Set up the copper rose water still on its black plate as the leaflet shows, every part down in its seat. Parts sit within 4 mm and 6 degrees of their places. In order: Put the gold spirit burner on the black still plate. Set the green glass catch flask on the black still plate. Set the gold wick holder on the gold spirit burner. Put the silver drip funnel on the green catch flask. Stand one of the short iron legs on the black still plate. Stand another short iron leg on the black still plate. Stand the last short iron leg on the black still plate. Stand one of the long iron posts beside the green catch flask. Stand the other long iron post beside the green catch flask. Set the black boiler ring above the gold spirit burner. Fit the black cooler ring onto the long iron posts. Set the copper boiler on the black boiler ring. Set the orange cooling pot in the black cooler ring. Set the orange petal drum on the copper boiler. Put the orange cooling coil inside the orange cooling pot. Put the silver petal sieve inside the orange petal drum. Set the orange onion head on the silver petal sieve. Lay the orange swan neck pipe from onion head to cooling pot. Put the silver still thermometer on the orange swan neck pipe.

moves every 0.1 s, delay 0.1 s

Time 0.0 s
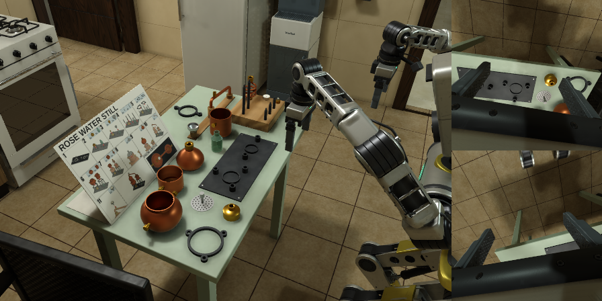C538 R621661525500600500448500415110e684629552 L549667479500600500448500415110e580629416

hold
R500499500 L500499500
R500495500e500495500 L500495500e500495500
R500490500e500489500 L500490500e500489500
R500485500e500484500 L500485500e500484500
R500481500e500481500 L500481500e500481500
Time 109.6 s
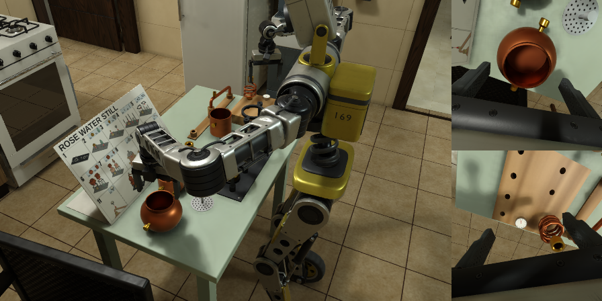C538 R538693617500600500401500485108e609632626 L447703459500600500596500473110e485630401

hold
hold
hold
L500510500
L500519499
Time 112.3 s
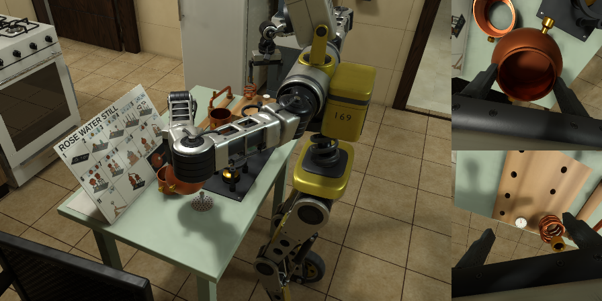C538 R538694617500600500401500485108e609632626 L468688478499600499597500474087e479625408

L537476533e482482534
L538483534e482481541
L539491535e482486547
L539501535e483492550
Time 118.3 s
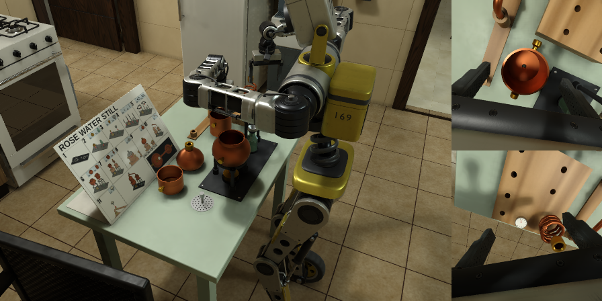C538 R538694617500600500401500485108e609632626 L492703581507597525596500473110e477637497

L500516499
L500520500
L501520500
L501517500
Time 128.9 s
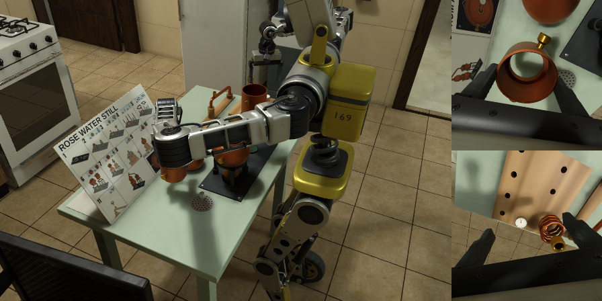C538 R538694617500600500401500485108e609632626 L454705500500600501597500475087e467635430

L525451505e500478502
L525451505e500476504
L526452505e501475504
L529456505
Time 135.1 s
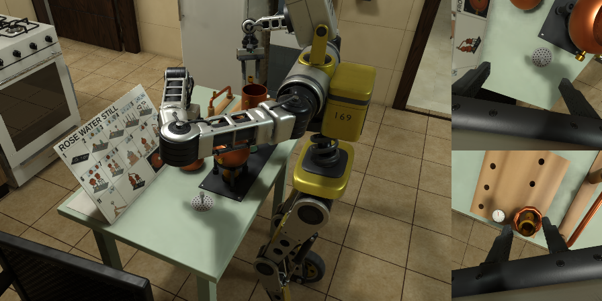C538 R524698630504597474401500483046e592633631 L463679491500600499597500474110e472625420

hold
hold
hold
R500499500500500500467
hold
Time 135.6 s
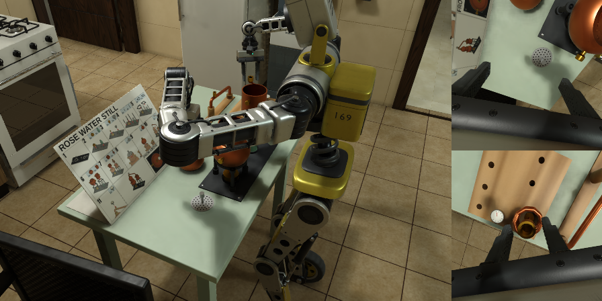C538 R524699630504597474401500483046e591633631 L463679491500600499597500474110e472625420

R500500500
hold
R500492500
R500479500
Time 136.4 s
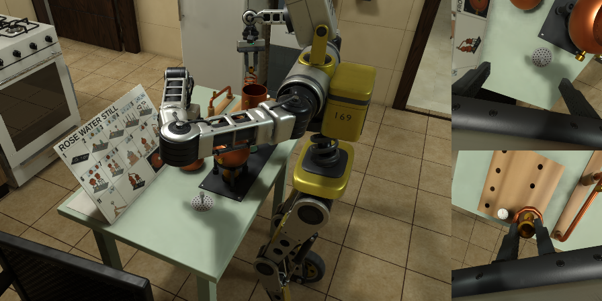C538 R524687630504597475401500483024e593632630 L463679491500600499597500474110e472625420

hold
hold
hold
R499487497
R498473492
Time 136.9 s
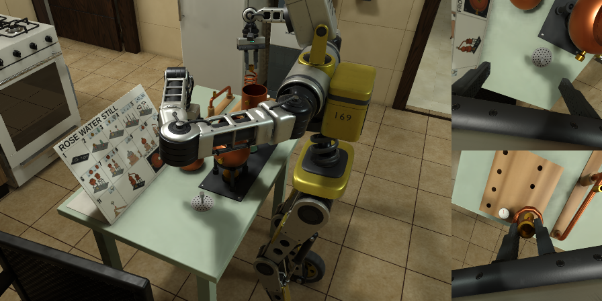C538 R524686630504597474401500483024e593631630 L463679491500600499597500474110e472625420

R495465480
R493463469
R492464464
R491465463e487489501
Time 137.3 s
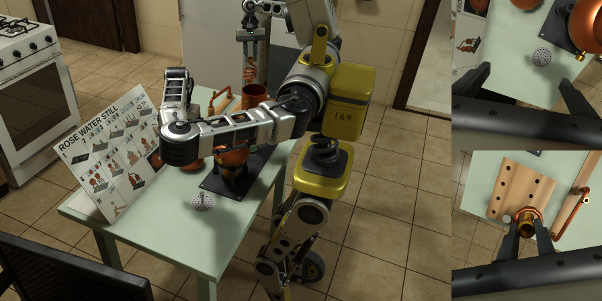C538 R522672622504597475401500483024e591629631 L463679491500600499597500474110e472625420

R491464462e485487501
R492464461e481486500
R494466461
R496467460
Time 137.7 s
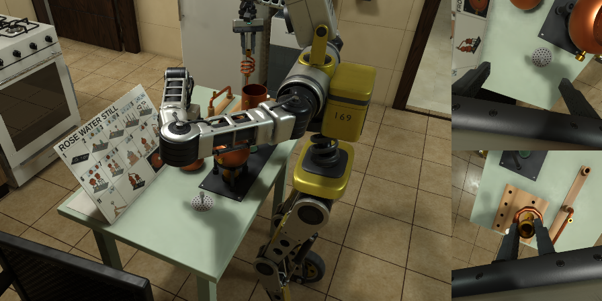C538 R519656605504597475401500483024e584624631 L463679491500600499597500474110e472626420

R497468459
R498468458
R501469458
R503471457
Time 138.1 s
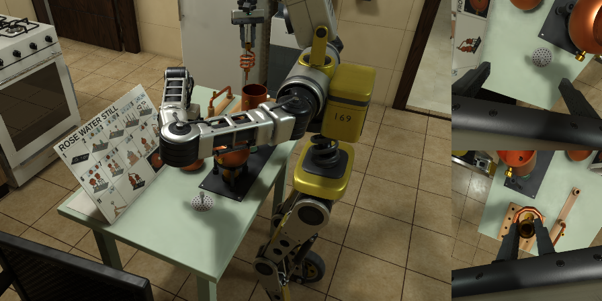C538 R517642587504597475401500483024e575617630 L463679491500600499597500474110e472626420

R504472456
R505473455
R506474455e480473487
R506477457e481473485
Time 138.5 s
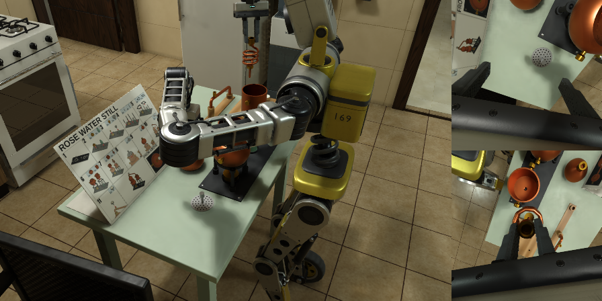C538 R519630568504597475401500483024e564608626 L463679491500600499597500474110e472626420

R505491463e484482488
R504508471e488493493
R502521484e495503500
R501528496
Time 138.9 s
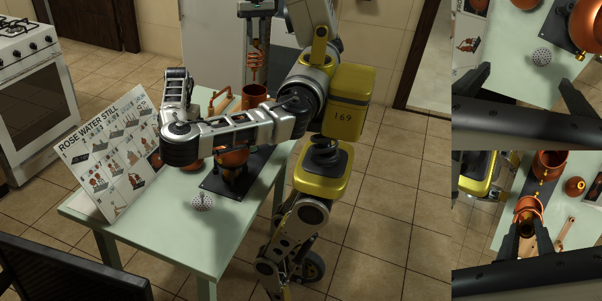C538 R522626551504597475401500483024e557600620 L463679491500600499597500474110e472625420

R500529501
R500528501
R500527500
R500526500
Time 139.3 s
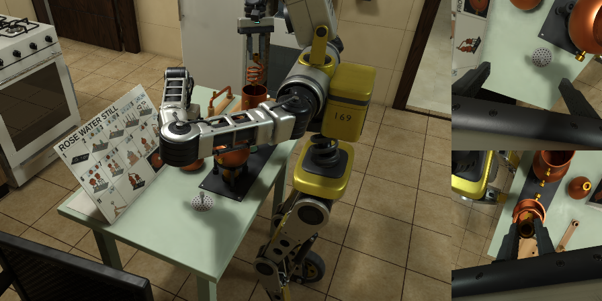C538 R522639550504597474401500483024e557605623 L463679491500600499597500474110e472626420

R500524500
R500520500e502506503
R500511500
hold
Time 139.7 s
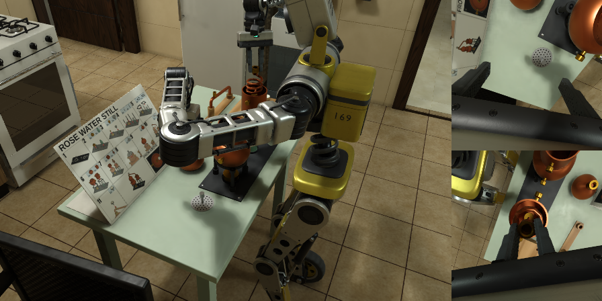C538 R522649550504597474401500483024e557609624 L463679491500600499597500474110e472626420

hold
hold
R500502501
R501504501
R501505500
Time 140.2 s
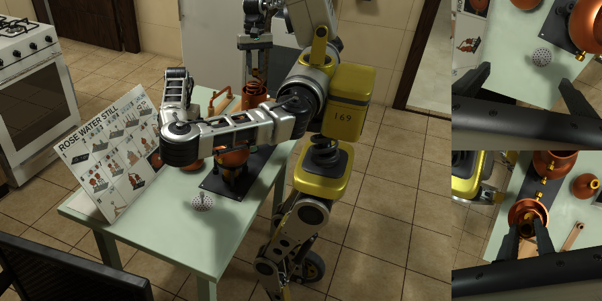C538 R522651550504597475401500483024e557610624 L463679491500600499597500474110e472626420

R500505500
R500505500
R500505500
R500505500
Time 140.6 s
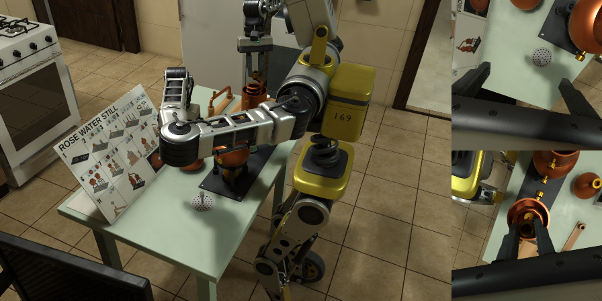C538 R522653550504597475401500483024e557611625 L463679491500600499597500474110e472626420

R500505500
R500505500
R500505500
R500505500
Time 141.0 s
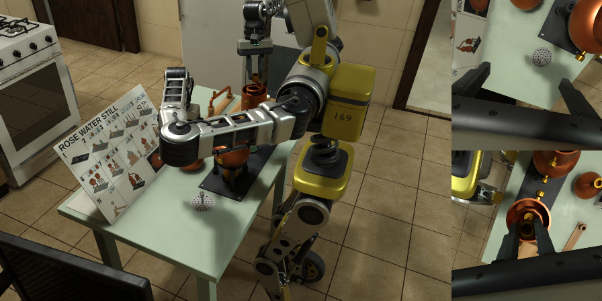C538 R522656550504597475401500483024e557612625 L463679491500600499597500474110e472626420

R500505500
R500505500
R500505500
R500504500
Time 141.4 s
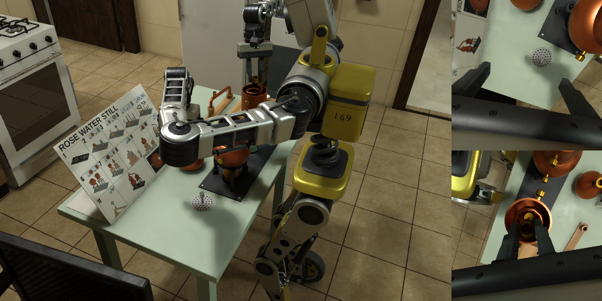C538 R522658550504597475401500483024e557613625 L463679491500600499597500474110e472626420

R500504500
R500505500
R500505500
R500505500
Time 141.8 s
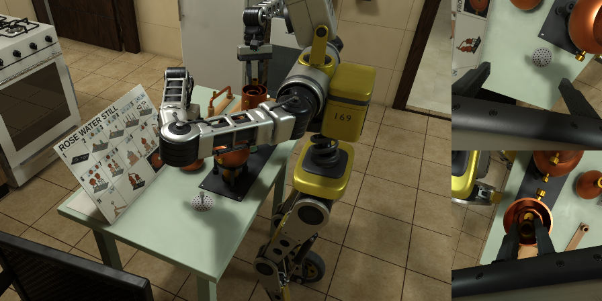C538 R522660550504597475401500483024e557614626 L463679491500600499597500474110e472626420

R500505500
R500505500
R500505500
R500503500
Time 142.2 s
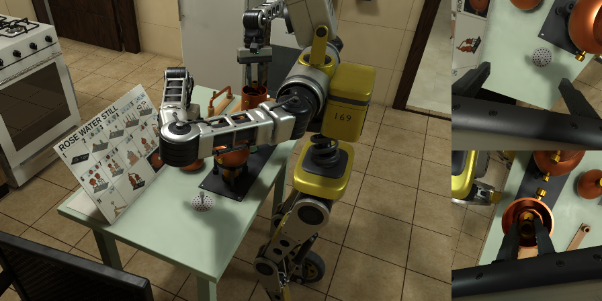C538 R522663550504597475401500483024e557615626 L463679491500600499597500474110e472626420

hold
L500500500
hold
R500500500
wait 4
R500500500500500500521 L505509496500497500460
L510520491500493500460
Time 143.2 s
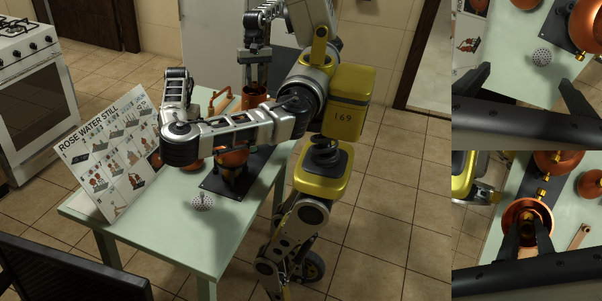C538 R522663550504597475401500483024e557616626 L464679491500600500597500475110e472626420

L514530487501490500460
R500498500 L516537485501490500463
R500490500 L517541485500491500500
R500483503 L517542486500493500500
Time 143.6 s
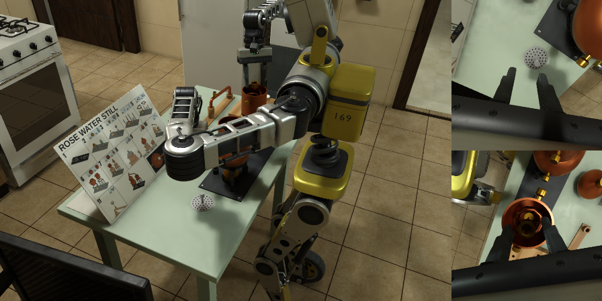C538 R522662550504597475401500483045e557615626 L470693485500600500599500489034e475631414

R503483516503501501500 L515540487500495500500
R505487531505503501500 L513537488500496500500
R507495544506505501500 L509530492500497500500e503508498
R508503552508506501500 L505523496
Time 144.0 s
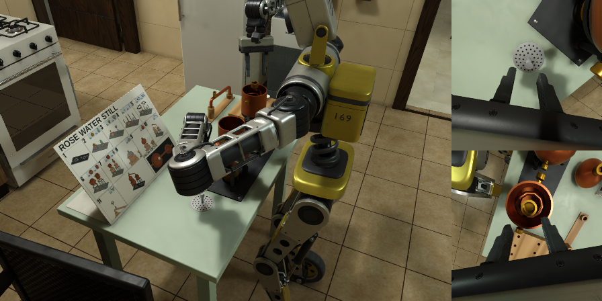C538 R524656559503598479401500486045e563614627 L476710480500600500600500497034e478638410

R509508555509506500500 L501512499
R509510555509506500500
R509510555509506500500
R509511552509506500500
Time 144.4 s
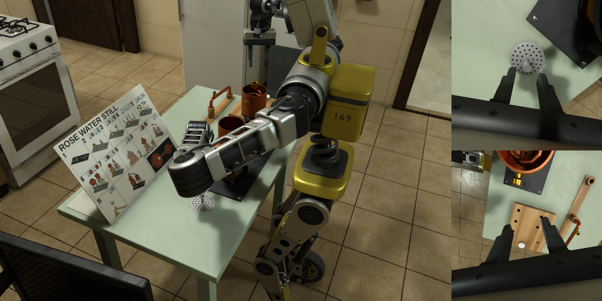C538 R527659583500600491400500496045e581621631 L477715479500600500600500497034e478639410

R507513540507505500500
R504513526505503500500
R502508513
hold
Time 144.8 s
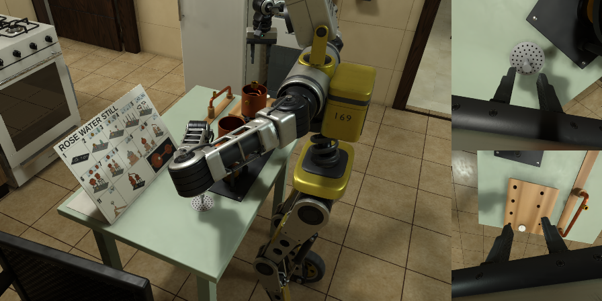C538 R530664599500600499400500502045e592626630 L477715479500600500600500497034e478639410

hold
R500500500
L500502500
L501511500
L501521499
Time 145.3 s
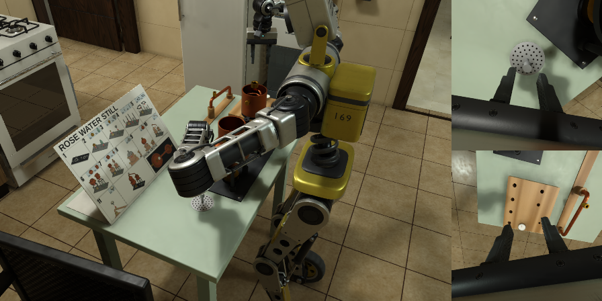C538 R530664599500600500400500502045e593626630 L477715479500600500600500497034e478639410

L500523499
L500521500
L500512500
L500504500
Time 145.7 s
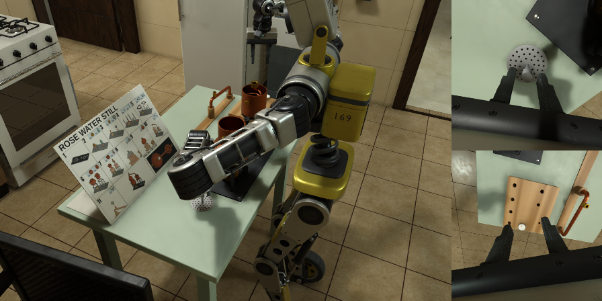C538 R530664599500600500400500502045e593626630 L477724479500600500600500497034e478643412

hold
hold
L500500500500500500473
hold
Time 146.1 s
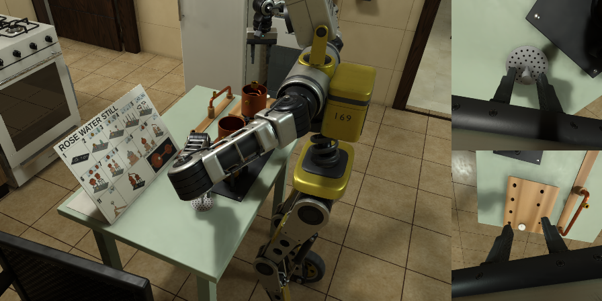C538 R530664599500600500400500502045e593626630 L477725479500600500600500497032e478644412

hold
hold
L500499500
L500495500
L500488500
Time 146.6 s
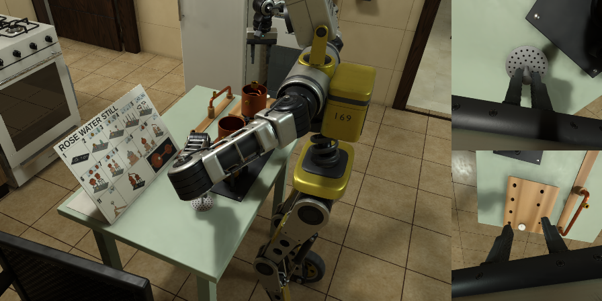C538 R530664599500600500400500502045e593626630 L477725479500600500600500497015e478644412

L500474500
L500460500
L500452501
L500448502
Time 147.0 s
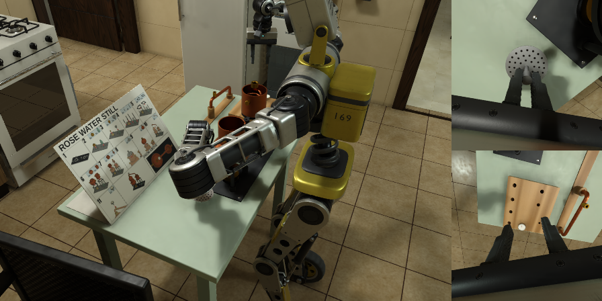C538 R530664599500600500400500502045e593626630 L477712479500600500600500497015e479640409

L500447504499499500500e498478500
Re500500500 L500448508e495478506
L500450515500499500500e491479513
L499452520
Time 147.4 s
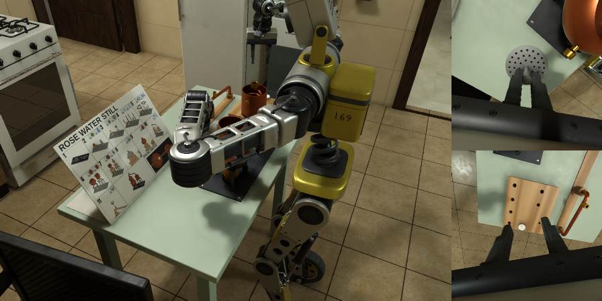C538 R530664599500600500400500502045e593626630 L477688482500600500600500498015e478631409

L499453524500499500500
L499455527500498500500
L502457530500498500500
L507461531500498500500
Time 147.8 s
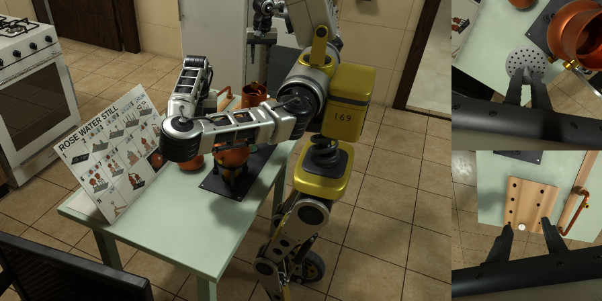C538 R530664599500600500400500502045e593626630 L477668493500600500600500500015e472622419

L521471529500497500500
L536484525500497500500e494479533
R500500500 L544497520500497500500
L545505515
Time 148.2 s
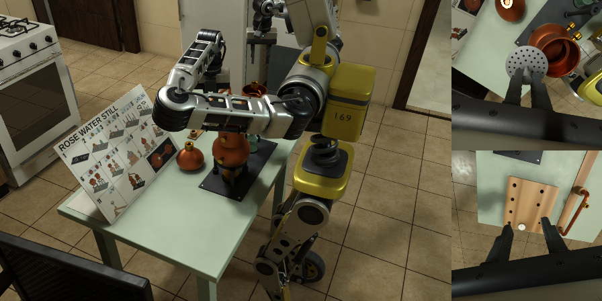C538 R530664599500600500400500502045e593626630 L488657505499600499600501504015e468612435

L535511510501498499500
L523512507
L511508503
hold
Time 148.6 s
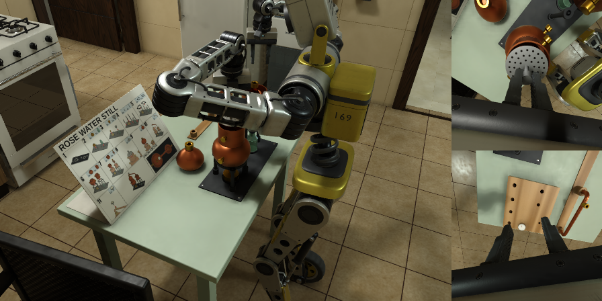C538 R530664599500600500400500502045e593626630 L502662509500600500600500507015e467610445

hold
hold
L500501500
L500503500
L499505500
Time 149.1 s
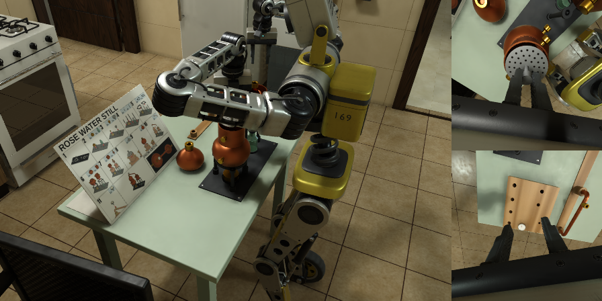C538 R530664599500600500400500502045e593626630 L502662509500600500600500507015e467610446

L499506500
L500506500
L500505500
L500505500
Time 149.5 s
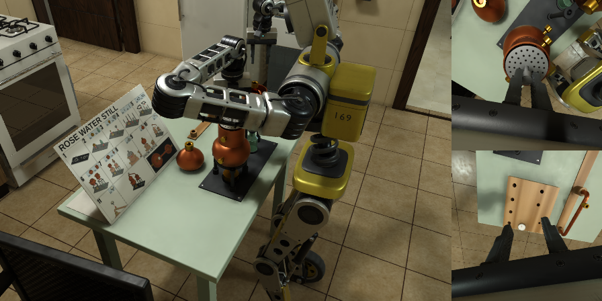C538 R530664599500600500400500502045e593626630 L502664509500600500600500507015e466611446

L500506500
L500506500
L500505500
L500505500
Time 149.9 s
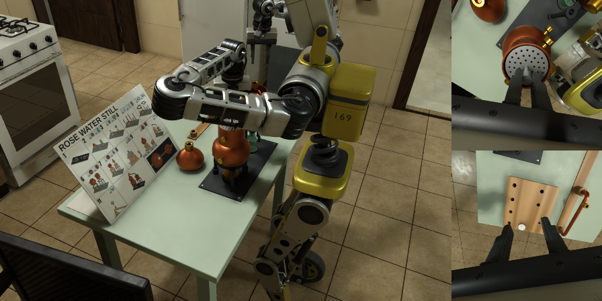C538 R530664599500600500400500502045e593626630 L502667509500600500600500507015e466613446

L500505500
L500505500
L500505500
L500505500
